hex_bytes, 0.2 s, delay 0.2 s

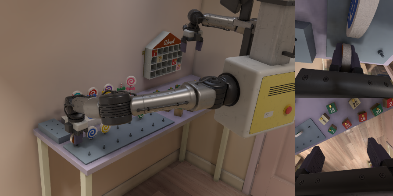R 269 416 1624, 0 100 0, 87 0 50, 94. L -254 725 1125, 0 100 0, 72 0 -69, 12. Base. Camera 764, 3 41 91, 100 -7 0

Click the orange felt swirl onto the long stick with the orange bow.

80080080080080080000083E79D6D780280081EE7C800800800
